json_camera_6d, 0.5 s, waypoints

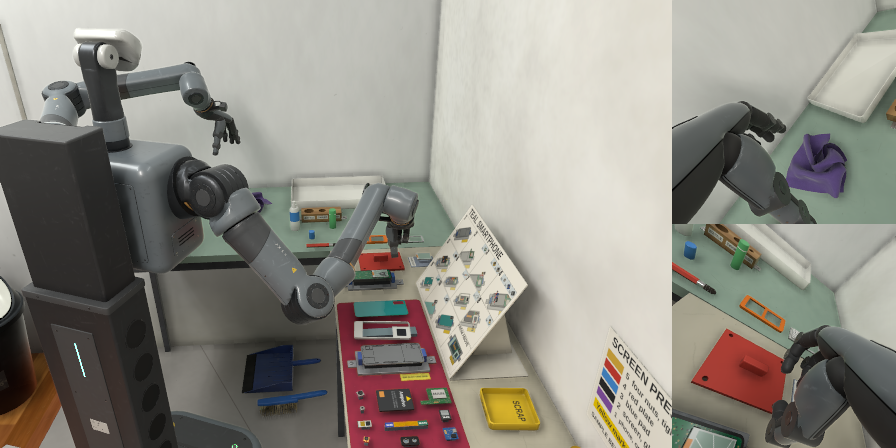R 161 74 1473, 2 89 46, 12 -45 88, 19, tips 17 22 107, 26 71 109, 6 44 75, -13 40 67. L -348 -247 1669, 2 89 45, -33 43 -84, 96, tips 17 13 122, 29 -106 123, 6 -107 125, -18 -107 121. Base. Camera 792, -2 -89 -45
{"right": {"position": [0.161, 0.074, 1.473], "rotation": [-0.992, -0.037, 0.119, 0.122, -0.455, 0.882], "gripper": 0.019, "thumb": [0.017, 0.022, 0.107], "index": [0.026, 0.071, 0.109], "middle": [0.006, 0.044, 0.075], "ring": [-0.013, 0.040, 0.067]}, "left": {"position": [-0.348, -0.247, 1.669], "rotation": [0.944, 0.134, -0.301, -0.329, 0.428, -0.842], "gripper": 0.096, "thumb": [0.017, 0.013, 0.122], "index": [0.029, -0.106, 0.123], "middle": [0.006, -0.107, 0.125], "ring": [-0.018, -0.107, 0.121]}, "base": [0.000, 0.000, 0.000]}

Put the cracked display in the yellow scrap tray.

{"right": {"position": [0.119, 0.117, 1.417], "rotation": [-0.993, -0.038, 0.109, 0.114, -0.449, 0.886], "gripper": 0.019, "thumb": [0.017, 0.021, 0.107], "index": [0.026, 0.071, 0.109], "middle": [0.006, 0.044, 0.075], "ring": [-0.013, 0.040, 0.066]}, "left": {"position": [-0.348, -0.247, 1.669], "rotation": [0.944, 0.134, -0.300, -0.329, 0.429, -0.842], "gripper": 0.096, "thumb": [0.017, 0.013, 0.122], "index": [0.029, -0.106, 0.123], "middle": [0.006, -0.107, 0.125], "ring": [-0.018, -0.107, 0.121]}, "base": [0.000, 0.000, 0.000]}
